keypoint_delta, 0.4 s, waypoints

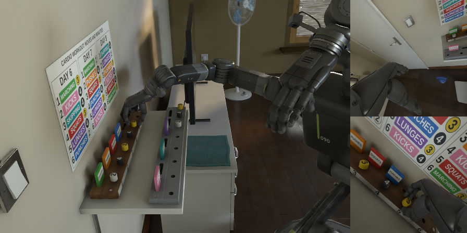R -205 598 1122, -19 98 -3, -98 -19 -10, 27, tips 14 25 124, 25 66 126, 6 67 125, -10 40 58, -22 41 52. L 224 322 596, 0 100 0, 85 0 52, 96, tips 15 12 123, 21 -106 124, 4 -106 125, -13 -107 122, -28 -104 102. Base. Camera 1501, -3 46 89, 100 7 0

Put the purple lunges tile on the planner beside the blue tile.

R501485500503501501494499500t501501500i499502500m500501500r500500506l501499507 L500500500501500500501500500 B500500500
